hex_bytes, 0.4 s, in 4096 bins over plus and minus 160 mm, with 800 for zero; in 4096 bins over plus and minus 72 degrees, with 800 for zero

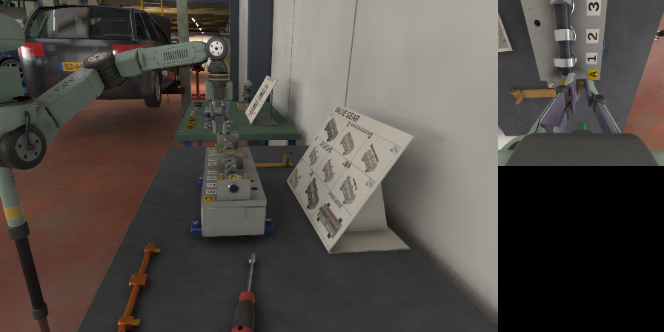R -93 238 1065, 0 100 1, -100 0 -7, 16. Base. Camera 418, 1 33 94, 100 -2 0

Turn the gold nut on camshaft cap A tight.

80C8008067F98062B3DD1800800800
